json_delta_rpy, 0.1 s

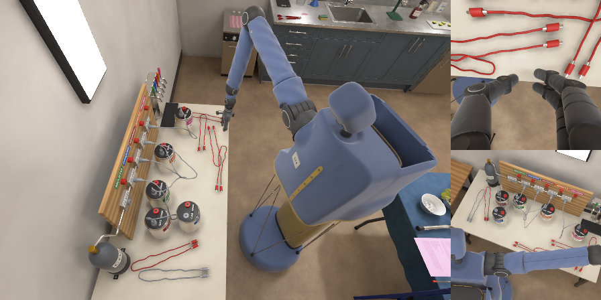R 247 -732 108, 11 1 -99, -31 -95 -4, 28, tips 0 -26 176, 15 25 178, -15 25 178. Base. Camera 657 349 1460, -21 -53 -82, -95 29 6

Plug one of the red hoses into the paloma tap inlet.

{"arm": {"position": {"x": -5.1, "y": -21.6, "z": -2.2}, "rotation": {"roll": 0.1, "pitch": 0.9, "yaw": -0.7}}}
